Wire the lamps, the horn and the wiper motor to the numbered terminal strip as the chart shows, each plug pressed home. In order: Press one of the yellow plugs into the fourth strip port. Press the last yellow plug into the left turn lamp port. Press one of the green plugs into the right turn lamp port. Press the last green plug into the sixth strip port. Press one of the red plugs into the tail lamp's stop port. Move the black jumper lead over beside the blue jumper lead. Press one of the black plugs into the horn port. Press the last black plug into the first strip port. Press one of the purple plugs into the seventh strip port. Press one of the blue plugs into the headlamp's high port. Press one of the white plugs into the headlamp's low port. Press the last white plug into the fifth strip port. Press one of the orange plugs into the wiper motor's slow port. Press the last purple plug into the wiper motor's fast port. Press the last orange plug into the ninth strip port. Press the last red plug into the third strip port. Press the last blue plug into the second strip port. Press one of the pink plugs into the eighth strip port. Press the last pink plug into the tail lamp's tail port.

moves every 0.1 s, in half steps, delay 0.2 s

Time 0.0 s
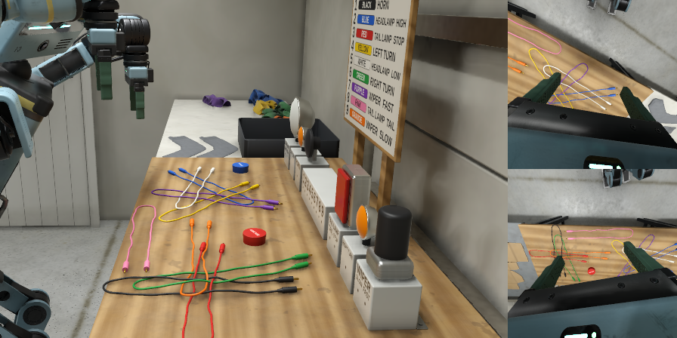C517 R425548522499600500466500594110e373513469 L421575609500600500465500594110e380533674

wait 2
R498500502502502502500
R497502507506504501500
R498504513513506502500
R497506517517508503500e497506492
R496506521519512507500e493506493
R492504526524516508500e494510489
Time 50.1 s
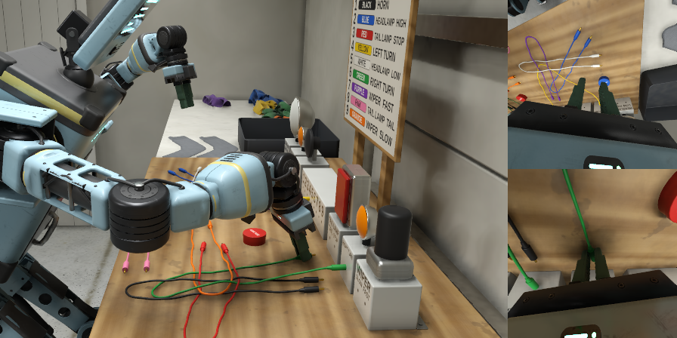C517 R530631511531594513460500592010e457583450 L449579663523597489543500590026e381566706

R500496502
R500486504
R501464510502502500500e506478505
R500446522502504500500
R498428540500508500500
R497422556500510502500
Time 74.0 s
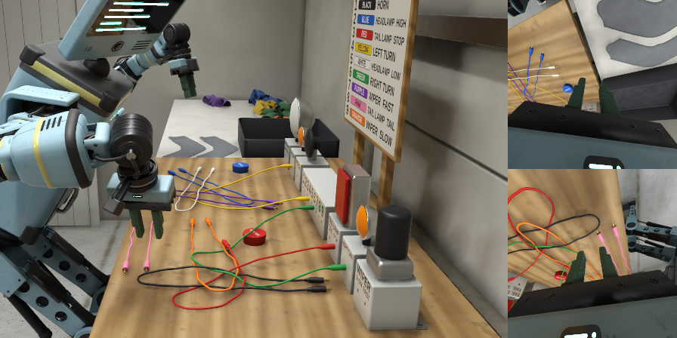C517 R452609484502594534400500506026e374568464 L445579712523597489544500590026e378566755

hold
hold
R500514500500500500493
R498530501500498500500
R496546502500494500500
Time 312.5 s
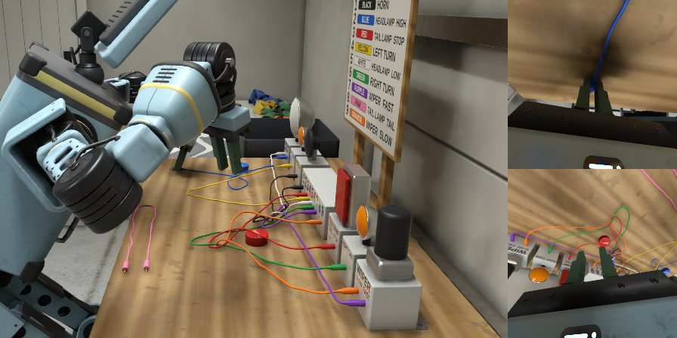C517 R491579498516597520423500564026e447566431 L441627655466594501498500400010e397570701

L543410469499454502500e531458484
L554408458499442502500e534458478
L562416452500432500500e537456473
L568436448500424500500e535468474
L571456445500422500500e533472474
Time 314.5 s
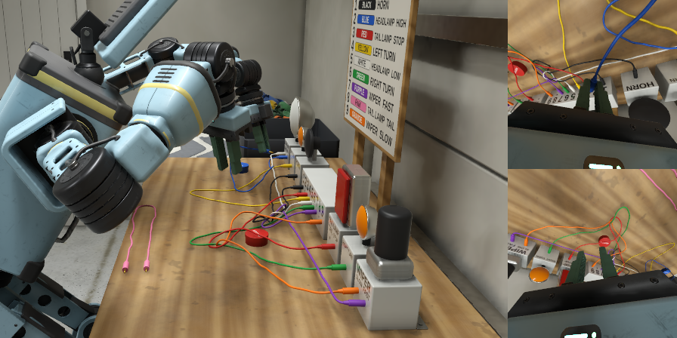C517 R491579498516597519423500564026e447566431 L511598602529594484545501589010e433540661

L554568464502442501500
L541574477500460500500
L528570487501476498500e521540454
L517558495
L509544499
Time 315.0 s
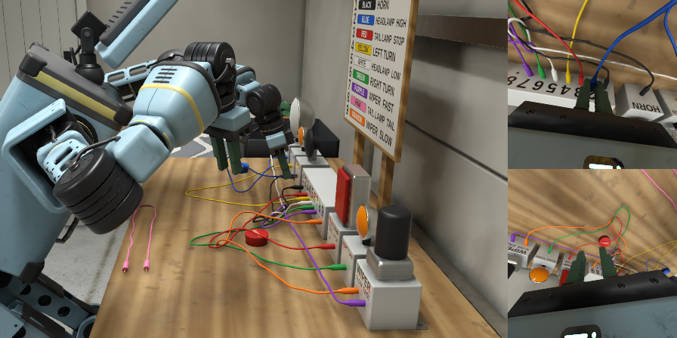C517 R491579498516597520423500564026e447566431 L526613592533594502493501600010e444547636

L506530502500500500500
L502516501
L500506500
L500502500
hold
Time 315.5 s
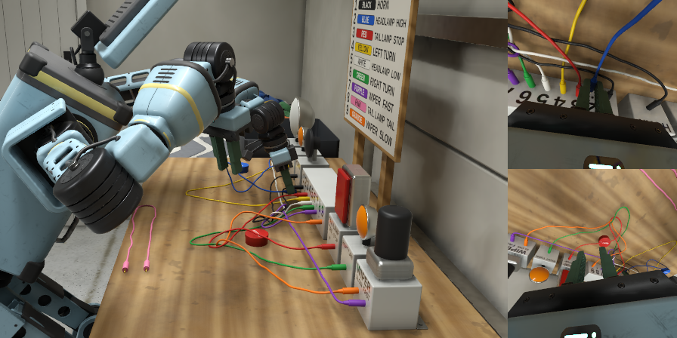C517 R491579498516597520423500564026e447566431 L528622592533594503491501600010e447553633

hold
hold
Le503508503
Le504522512
Le504532518
L499502502e506538519
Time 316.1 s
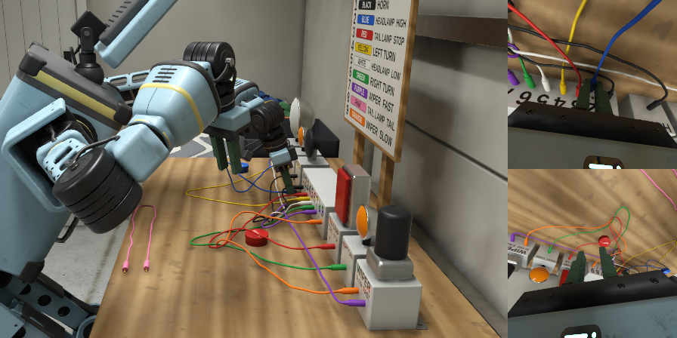C517 R491579498516597520423500564026e447566431 L528622591533594503491500600010e447554633

Le504538512
Le505538508
Le505548510
L501500503e507562511
L509500516e505536504
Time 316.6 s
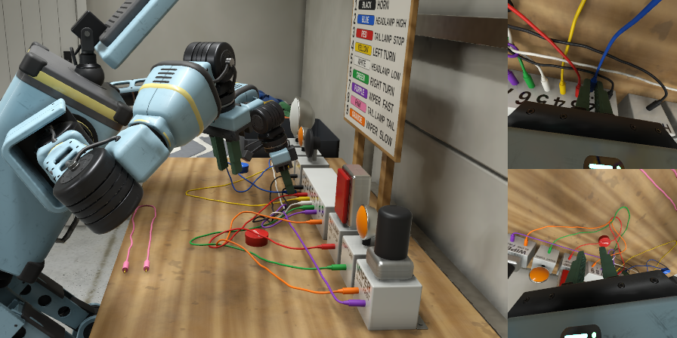C517 R491579498516597520423500564026e447566431 L528622592534594503491500600010e448561636

L515496518e499514502
L513500511
L509506503
L511504500
L512502502
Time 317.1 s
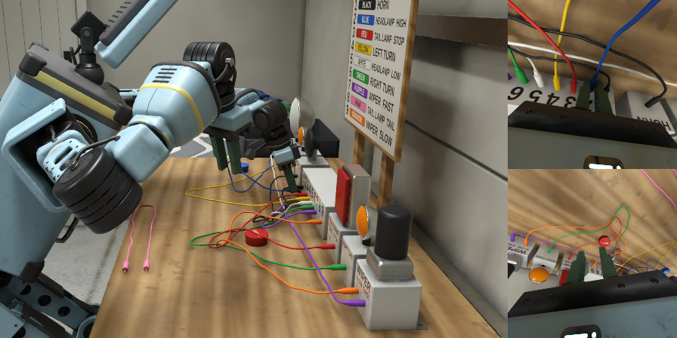C517 R491579498516597520423500564026e447566431 L530622594533594502491501600010e448570638

L514500503
L518500504
L520502503503498499500
L524502505
L528502506
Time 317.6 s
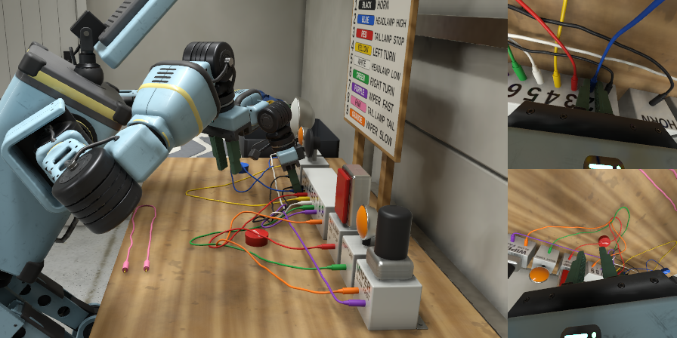C517 R491579498516597520423500564026e447566431 L533622594533595502491501600010e449571634

L528502506
L528502506
hold
L523502506
hold
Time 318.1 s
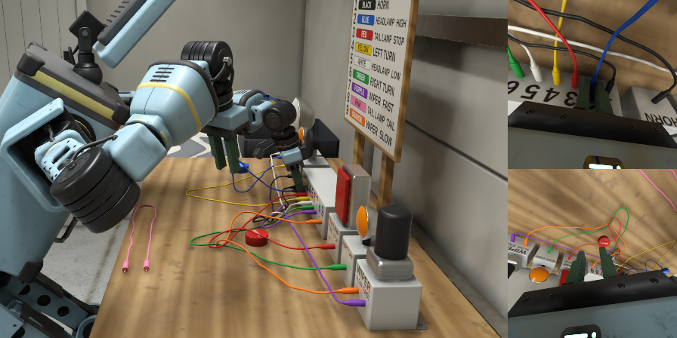C517 R490578498516597520423500564026e447566431 L534622594530595503491500600011e449571627

hold
L509502505
L497502503
L495502502
L495502502
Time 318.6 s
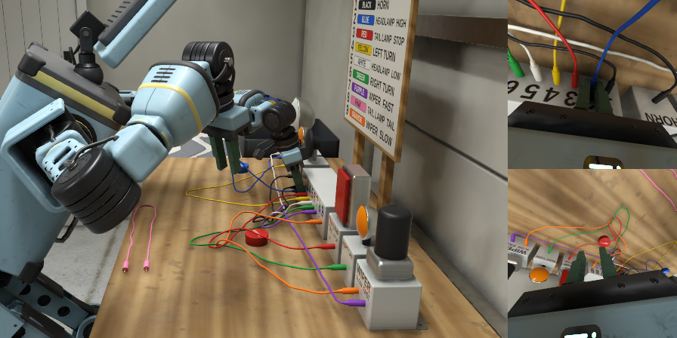C517 R491579498516597520423500564026e447566431 L535622594532595503491500600010e449571629

hold
hold
L495502502499500502510
L495502502499500502509
hold
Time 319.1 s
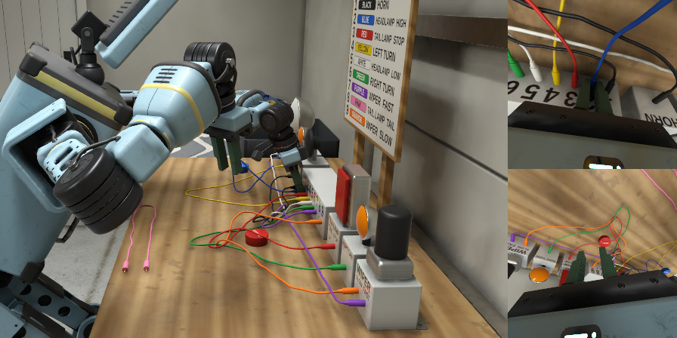C517 R491579498516597520423500564026e447566431 L535622594534594503491500600011e449571632

hold
L501498498
L498492499
L496482499
L491464497500502500500
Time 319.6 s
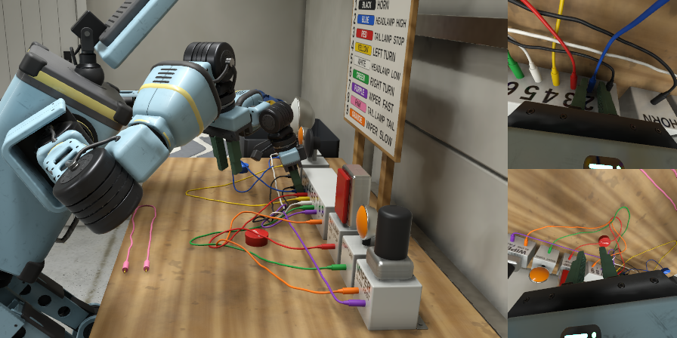C517 R491579498516597520423500564026e447566431 L534622595533594503491500600019e449571633

L483448494500506500507
L466434489500512500500e491460535
L449426483500520500500e487454546
L431428475500528500500e484458554
L414438466499534502500e480464554
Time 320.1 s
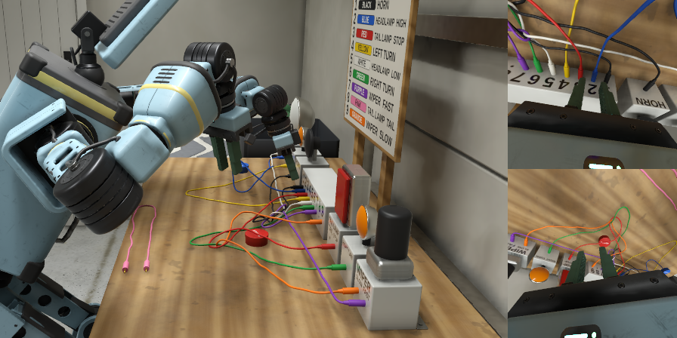C517 R491579498516597520423500564026e447566431 L528609593534594501498500600026e448565637

L401456462499540502500e480476554
L394474459499544502500e481490551
L388488457499546502500e483500545
L384494455499546502500e484498539
L382500455499546502500
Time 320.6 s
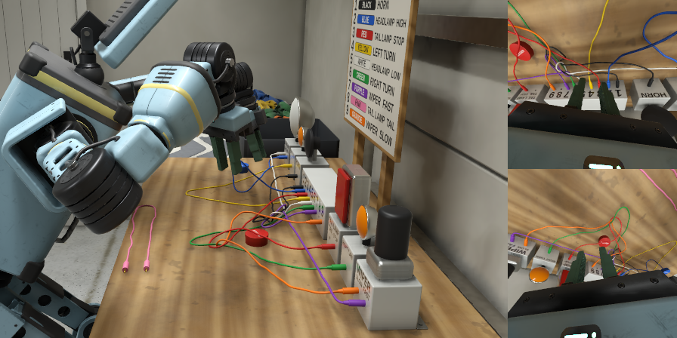C517 R491579498516597520423500564026e447566431 L503597583532594489532500595026e443557652

L384500455499548502500
L397500460500542500500
L412502466499536502500
L437502475499526502500e499498504
L459500485499516502500
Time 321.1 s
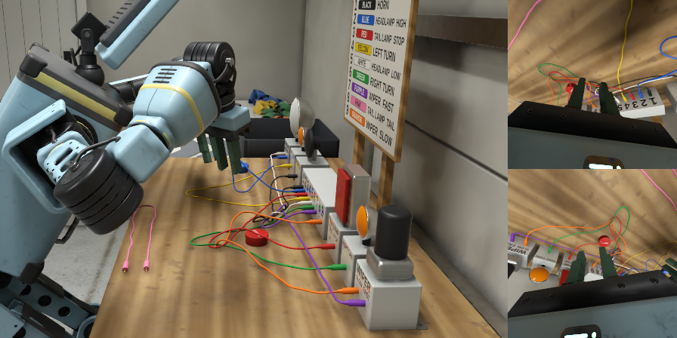C517 R491579498516597520423500564026e447566431 L474596572526594477567500574026e440558659

L479500492499508502500
hold
hold
hold
hold
